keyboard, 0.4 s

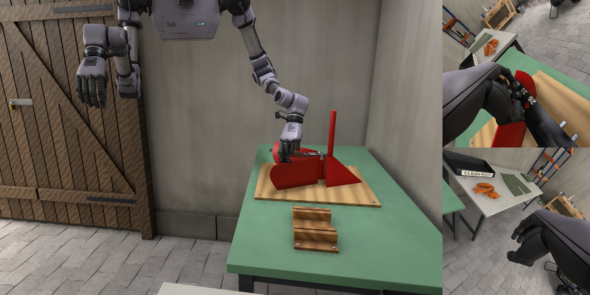R -367 121 906, 0 100 0, 15 0 -99, 27, tips 15 26 125, 22 68 126, 5 68 125, -13 68 121, -33 69 109. L 247 387 1118, 0 100 2, 43 -2 90, 12, tips 15 -28 108, 23 -65 109, 5 -43 72, -11 -40 64, -27 -38 58. Base. Camera 516, -1 29 96, 100 3 0

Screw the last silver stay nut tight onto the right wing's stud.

L> d1 w4 q45 x1 ring 0 0 1 little 0 0 1
